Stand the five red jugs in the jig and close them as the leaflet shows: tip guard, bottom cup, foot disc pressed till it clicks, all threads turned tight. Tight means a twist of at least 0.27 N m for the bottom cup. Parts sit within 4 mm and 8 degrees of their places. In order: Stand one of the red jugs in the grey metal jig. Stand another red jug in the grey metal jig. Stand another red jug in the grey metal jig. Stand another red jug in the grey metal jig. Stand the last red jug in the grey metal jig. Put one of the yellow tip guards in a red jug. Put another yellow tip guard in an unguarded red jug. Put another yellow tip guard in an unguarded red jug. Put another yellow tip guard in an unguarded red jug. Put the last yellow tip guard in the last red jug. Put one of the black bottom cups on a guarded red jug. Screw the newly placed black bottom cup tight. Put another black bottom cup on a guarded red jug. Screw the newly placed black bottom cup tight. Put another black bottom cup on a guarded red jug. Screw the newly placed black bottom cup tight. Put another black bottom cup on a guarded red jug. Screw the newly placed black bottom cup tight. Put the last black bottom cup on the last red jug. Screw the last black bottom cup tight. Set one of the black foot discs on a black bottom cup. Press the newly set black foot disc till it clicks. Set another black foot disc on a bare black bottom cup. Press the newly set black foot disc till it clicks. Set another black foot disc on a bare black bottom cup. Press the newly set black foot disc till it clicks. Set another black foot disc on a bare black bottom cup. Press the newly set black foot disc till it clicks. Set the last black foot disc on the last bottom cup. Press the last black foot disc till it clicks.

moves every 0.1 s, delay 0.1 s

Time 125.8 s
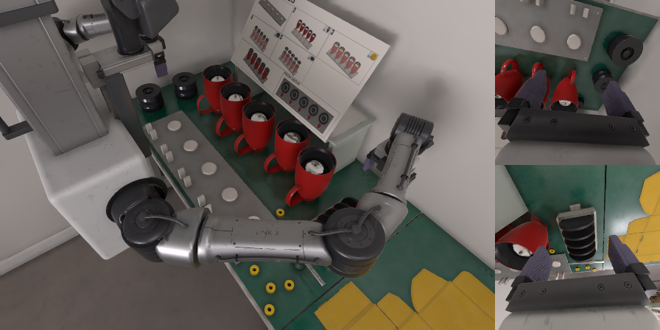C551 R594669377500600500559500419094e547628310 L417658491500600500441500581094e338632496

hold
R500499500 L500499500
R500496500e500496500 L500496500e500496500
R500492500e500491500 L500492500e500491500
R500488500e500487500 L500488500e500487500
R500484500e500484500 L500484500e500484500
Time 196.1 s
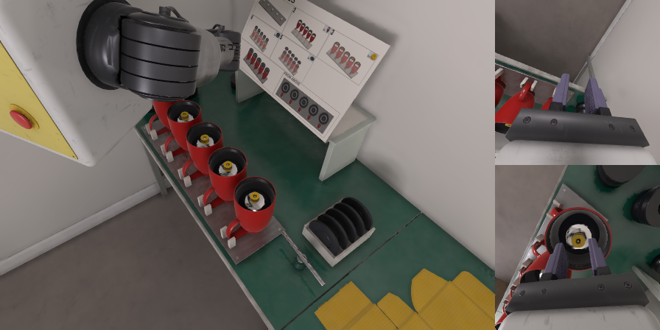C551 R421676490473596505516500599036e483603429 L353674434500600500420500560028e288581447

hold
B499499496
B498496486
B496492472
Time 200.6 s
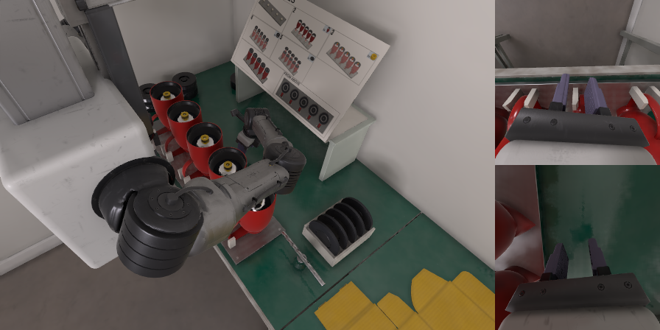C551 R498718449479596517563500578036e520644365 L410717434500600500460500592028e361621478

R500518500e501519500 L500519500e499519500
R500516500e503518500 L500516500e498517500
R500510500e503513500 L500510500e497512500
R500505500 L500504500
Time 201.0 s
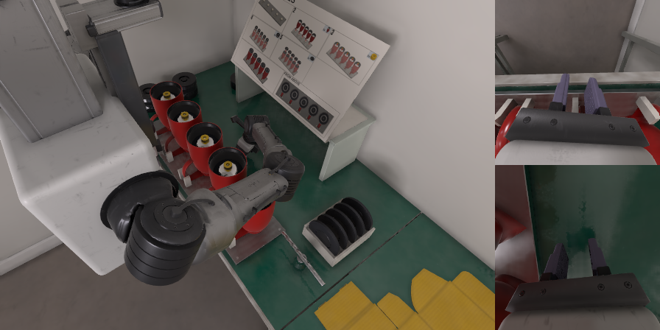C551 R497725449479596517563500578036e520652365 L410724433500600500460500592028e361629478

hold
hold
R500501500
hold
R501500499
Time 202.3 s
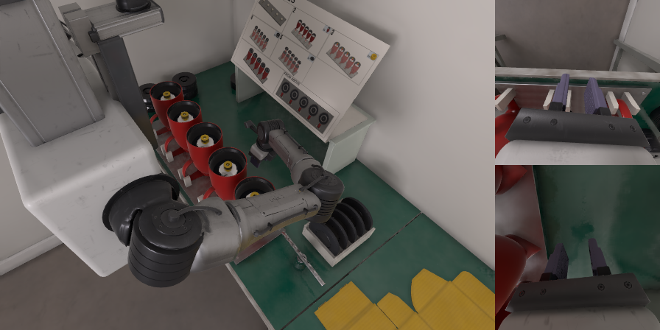C551 R512714429482597515568501573036e540647349 L400714446497600495453503588028e347617473

R529475456497504498500e528480459 L474475531497495503500
R529476456497504499500e525480458 L475476530497495503500
R527476455497503499500 L476476531497495504500
R524476453497503499500 L477476531497495504500
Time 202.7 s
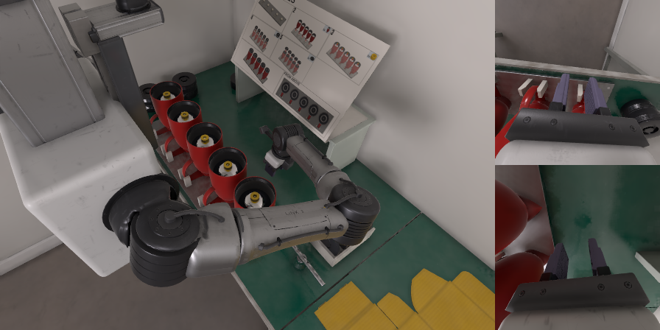C551 R524703410486598513572502569036e553638331 L389704459493599490446504584028e334604462

R520478451497504499500 L479478532497495504500
R517480450497504499500 L483482533497495503500e492494490
R514481447497504498500 L489487535497495503500e497501497
R512481446497504498500 L494491536497495504500
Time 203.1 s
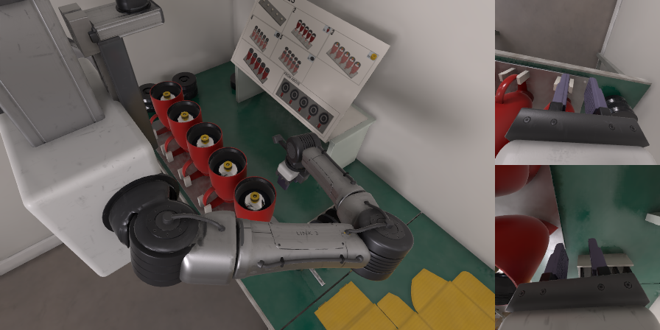C551 R532694390488599510576503565036e560631311 L381695473489598485440506580028e328598456

R510482445497504498500 L500495537497495504500
R509483446497504499500 L506499539498495504500
R506489449497504499500e496484451 L511503541498495504500
R501497453498504499500e492491457 L514506542498495504500
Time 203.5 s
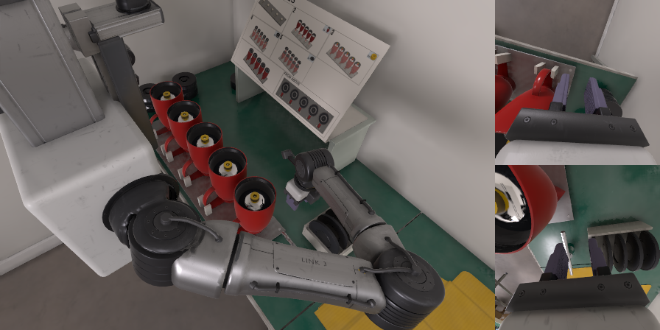C551 R537686364492599507580502560036e560623284 L382693491484596479433506574028e334603463

R495509460498504498500e491500465 L516507543498495505500
R489521466497504498500e492506474 L516507543498495505500
R483534472497504498500 L516508543498495504500
R479542477498504498500 L513508543498496504500
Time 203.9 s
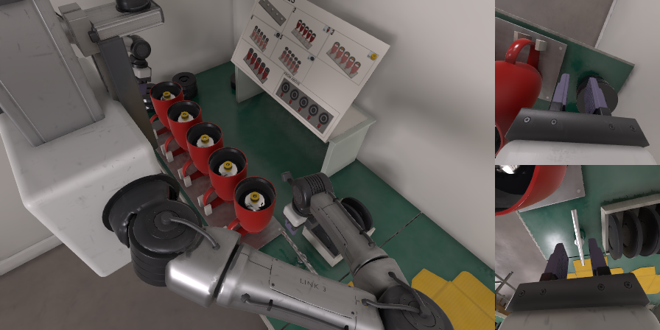C551 R533694349495600504584502555036e557625272 L389696510480594474427504568028e347612473

R477547479498504498500 L510509543499496504500
R476547479498504498500 L507509543499495505500
R477546480498504498500 L505509538499496505500
R479543482499503498500 L503508532499497504500
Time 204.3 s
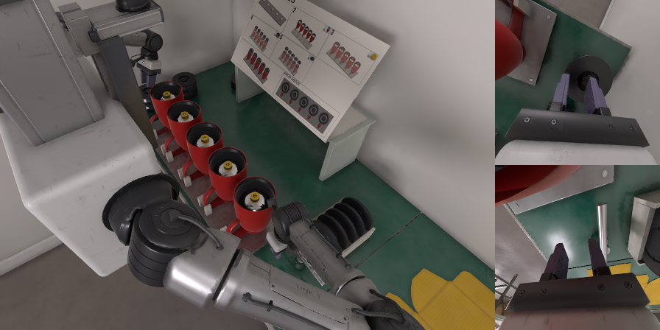C551 R524712341498600501587501550036e554634270 L392699526477592469423502564028e359619479

R483532486499502499500 L500506523
R489520491499502499500e497510502 L499504515500499502500
R495510496 L499502508
L500501503
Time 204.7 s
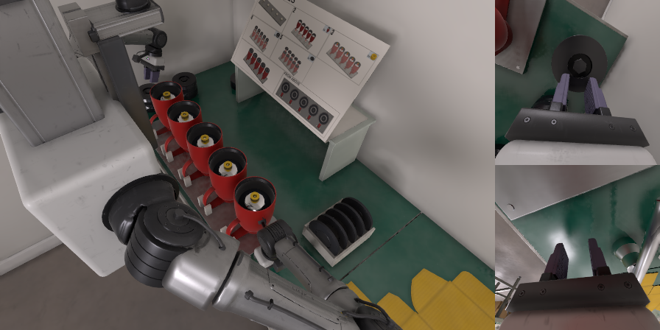C551 R518724336500600500588500547036e551642271 L392702535475591467421500562028e371625483

hold
hold
hold
L498502498
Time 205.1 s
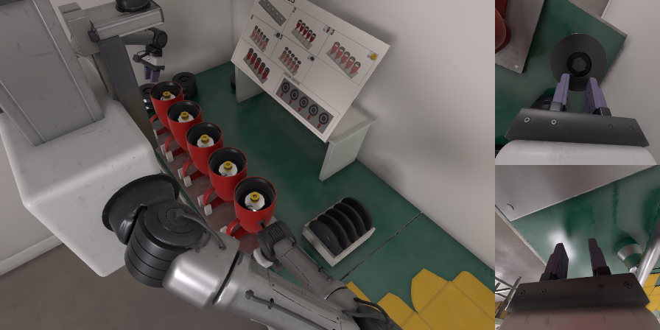C551 R518724336500600500588500547036e551642271 L392702535475591468421500562028e371625483

L494505494
L489510488
L486513484
L487514485
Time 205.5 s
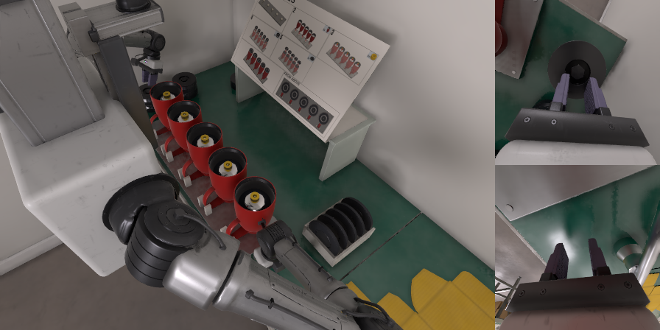C551 R518724336500600500588500547036e551642271 L389705531475591468422500562028e368625482

L489513488
L494511493
L498508498
L501506500
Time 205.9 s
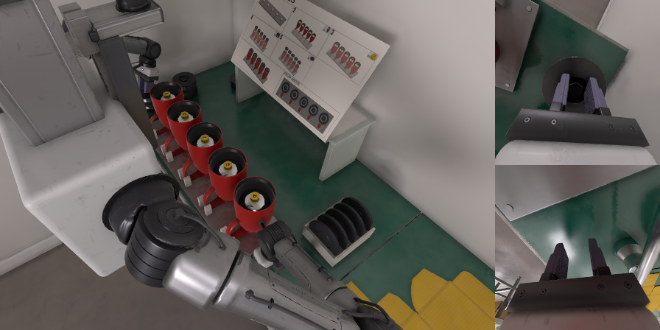C551 R518724336500600500588500547036e551642271 L385710527475591468421500562028e364625481

L501506500500500500472
hold
hold
hold
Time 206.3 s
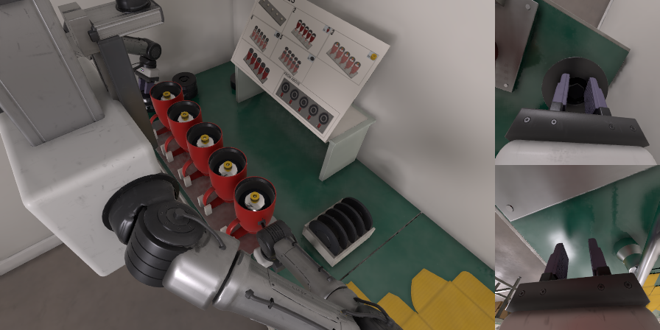C551 R518724336500600500588500547036e551642271 L385711527475591468421500562028e364626481

hold
L500503499
L500502499
L500500499
L501494498501497500500
L506477495504488500500
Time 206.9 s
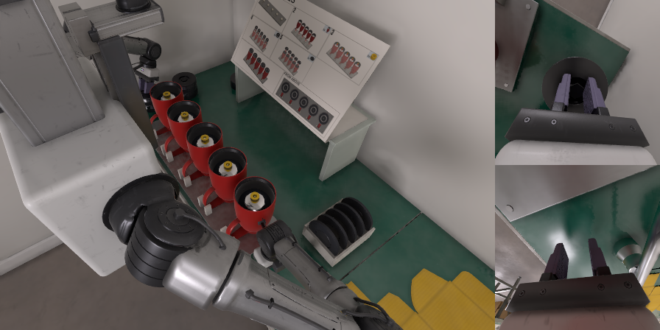C551 R518724336500600500588500547036e551642271 L385710527475591468421500561024e364625481

L512460493507477500500
L515448491509468500500
L518444488509463500500
L520442486508461499500
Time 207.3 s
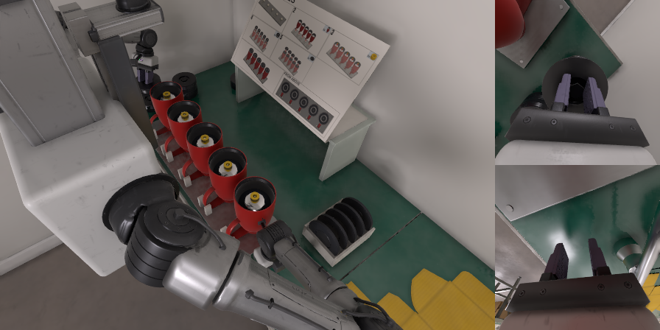C551 R518724336500600500588500547036e551642271 L390693524486595472404494529024e355617478

L521443485506460498500
L522448480505459498500
L525456473503459498500e477488484
L530471464501460497500e480492485
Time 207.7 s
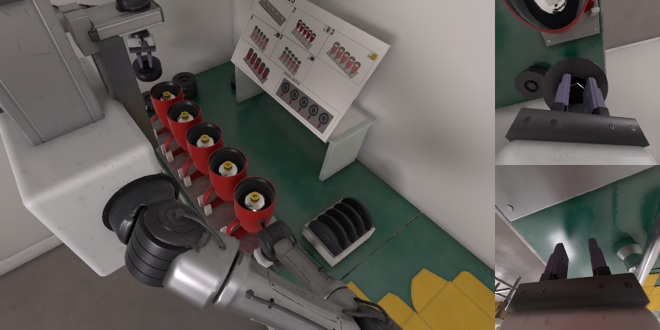C551 R518724336500600500588500547036e551642271 L401668514505598479407497464024e341607469

L533484458500460496500e482496486
L534496455498461495500e488495489
L533505458497465495500e492497493
L525506468497474496500
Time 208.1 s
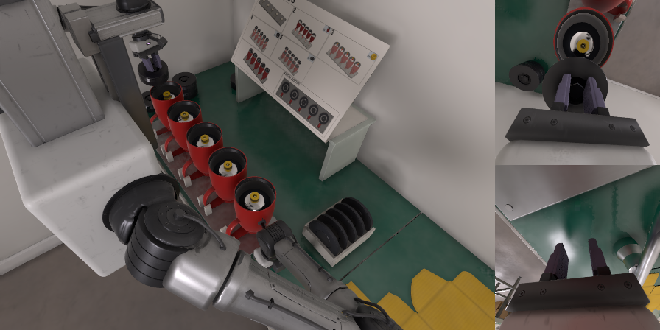C551 R518724336500600500588500547036e551642271 L415666497521597485440500420024e336605464

L516504479498483497500
L507502490499492499500
hold
hold
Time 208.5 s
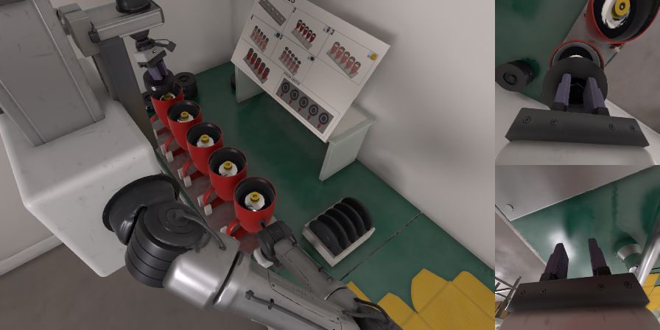C551 R518724336500600500588500547036e551642271 L419667491526596487453500412024e335604464

hold
L503501499
L506502497
L510503494
L512505493
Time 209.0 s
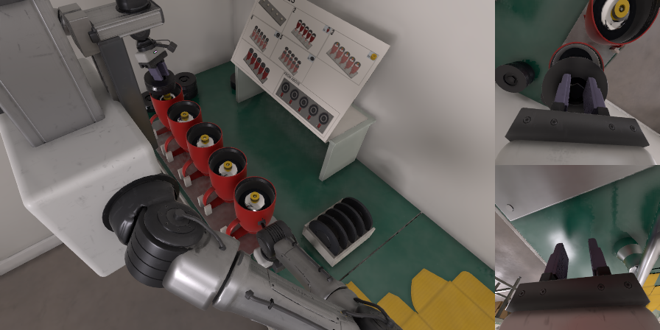C551 R518724336500600500588500547036e551642271 L421667490526596486453500412024e337605465

L510508494
L506510496
L503510498499500498500
L501510500498499496500
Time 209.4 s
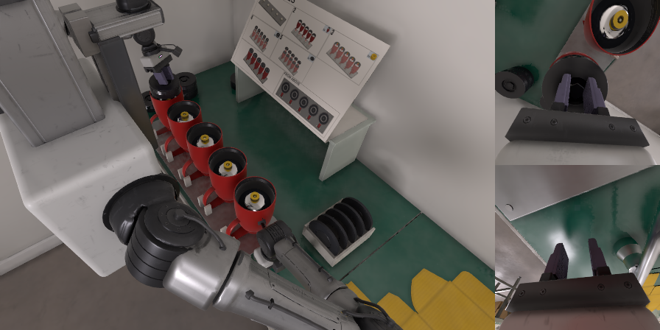C551 R518724336500600500588500547036e551642271 L424670488526596486453500412024e339606467

L499510501496500493500
L497511501496500492500
L497513502497500495500
L498513501499500498500
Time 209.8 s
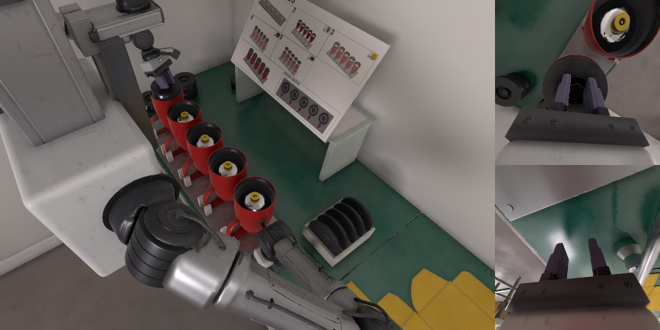C551 R518724336500600500588500547036e551642271 L424675488534592482453500412024e338606466

L499511501
L499507500500500499510
L500503500500500500504
L500501500
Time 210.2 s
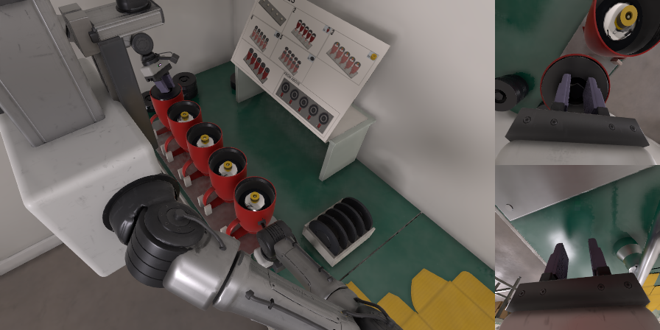C551 R518724336500600500588500547036e551642271 L424679489536591481453500412025e338606467

L500500500500500500500
hold
hold
hold
hold
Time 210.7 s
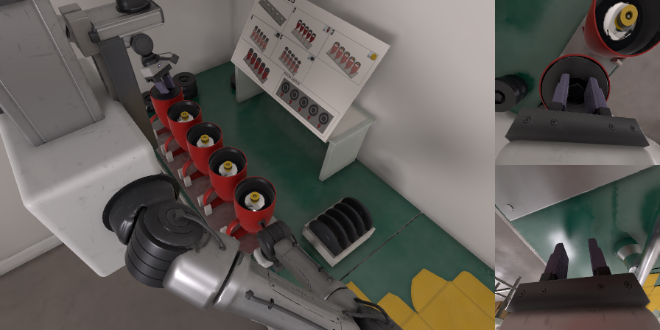C551 R518724336500600500588500547036e551642271 L424680489536591481453500412028e338606467

hold
L500499501
L500496501
L500494500
R500500500 L500494500
L500497500502500503540
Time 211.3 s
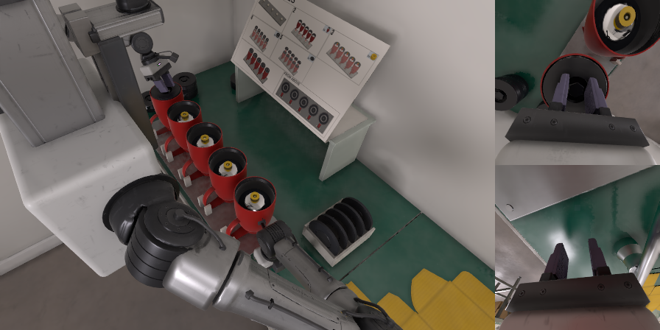C551 R518724336500600500588500547036e551642271 L423678489536591481453500412028e338606466

L498501501505500510540
L496504502508500515540
L495504503509500517540
L495504503509500518540
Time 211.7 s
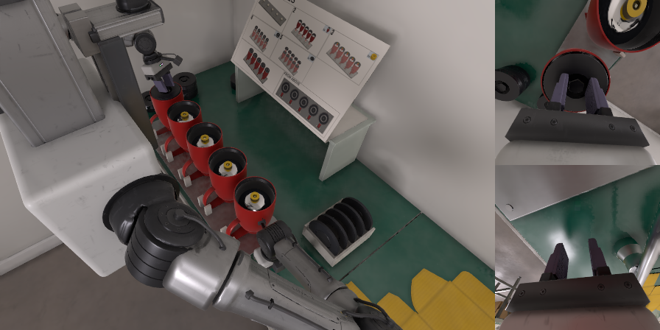C551 R518724336500600500588500547036e551642271 L422679489518598490453500412040e341607469

L495503503509500517500
L497503502507500512500
L498505500504500506500
L499506500
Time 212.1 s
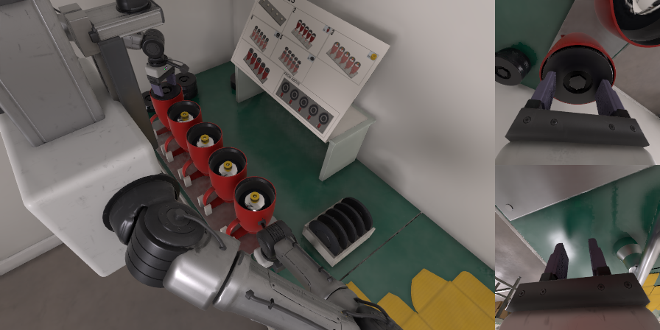C551 R518724336500600500588500547036e551642271 L421680490501600500453500412071e344609471

L499505500
L500505500500506500500
L500505500500516500500
L500506500500529500500
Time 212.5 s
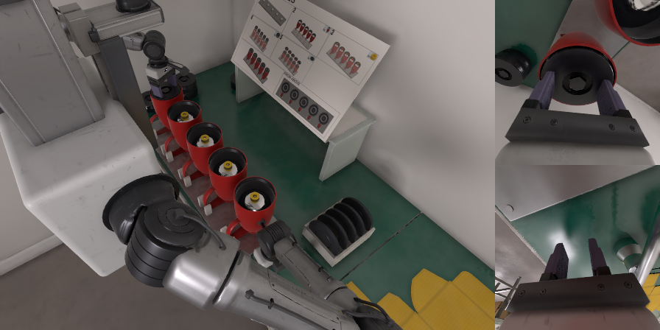C551 R518724336500600500588500547036e551642271 L420681490500600500444500417071e345609472

L500506500500542500500
L500506500500550500500
L500506500500552500500
L500506500500553500500
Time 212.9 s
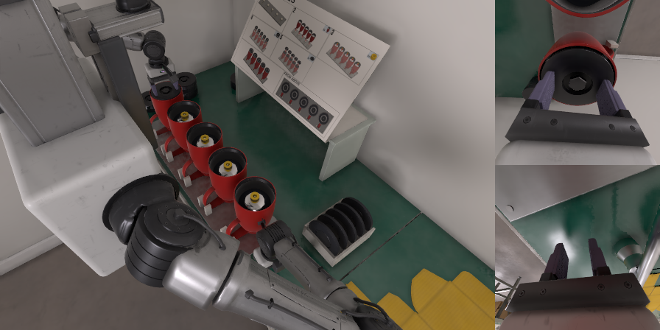C551 R518725336500600500588500547036e551642271 L420681490500600500408500461071e345609472

L500506500500552500500
L500506500500553500500
L500506500499553500500
L500506500499553500500
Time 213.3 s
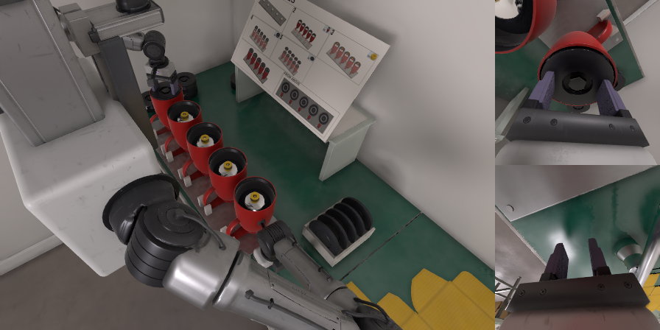C551 R518724336500600500588500547036e551642271 L420681490500600500411500545071e345609472

L500506499500552500500
L500506499500552500500
L500506499500553500500
L500506500500553500500
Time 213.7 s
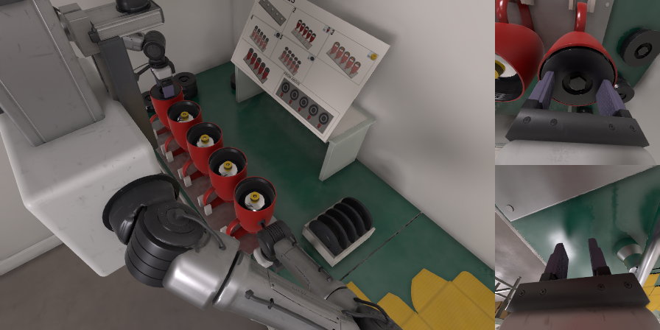C551 R518724336500600500588500547036e551642271 L420681490500600500466500594071e345609472

L500506500500553500500
L500506500499553500500
L500506499500553500500
L500506499500553500500
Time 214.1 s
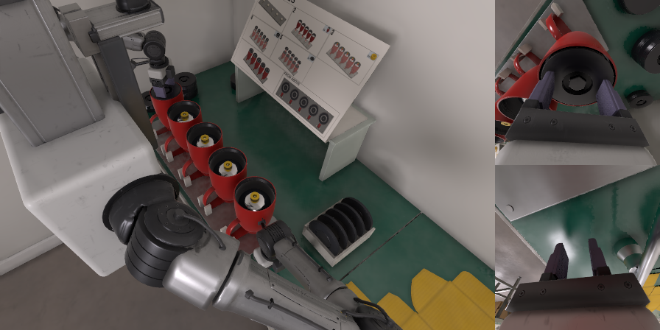C551 R518724336500600500588500547036e551642271 L420681491500600500532500595071e345609472

L500506499500552500500
L500506500500552500500
L500506500500553500500
L500506500499553500500
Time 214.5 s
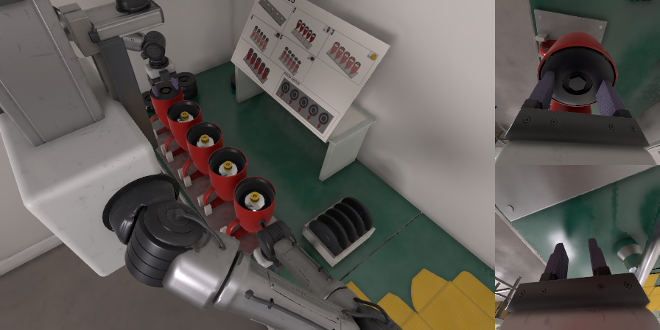C551 R518724336500600500588500547036e551642271 L420681490500600500593500537071e345609472

L500506500500553500500
L500506499500553500500
L500506499500553500500
L500506500500553500500
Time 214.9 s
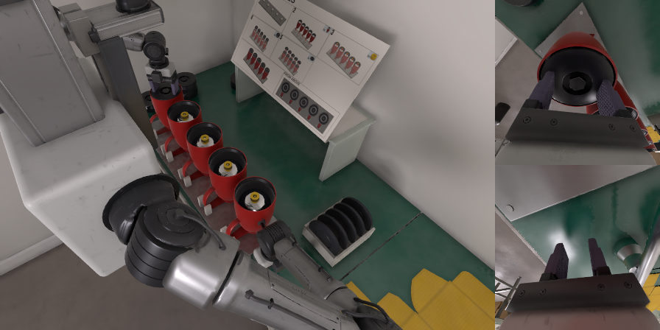C551 R518724336500600500588500547036e551642271 L420681490500600500596500471071e345609472

L500506500500552500500
L500506500500547500500
L500506500500537500500
L500505500500523500500
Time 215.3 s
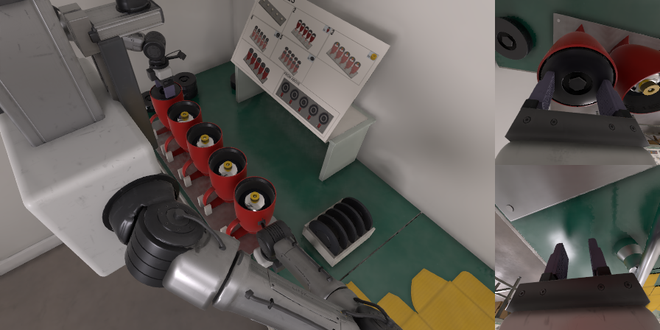C551 R518724336500600500588500547036e551642271 L420681490500600500549500413071e346609472

L500505500500510500500
hold
L500505500500501500500
hold
hold
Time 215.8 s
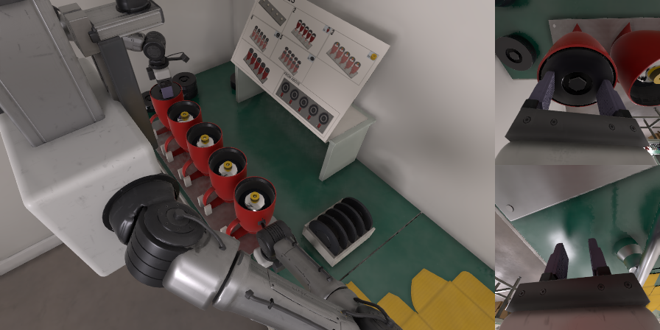C551 R518724336500600500588500547036e551642271 L420681490500600500541500409071e346609472

L500501500
L500498500500498500500
L500498500500488500500
L500498500500474500500
L500499500500460500500
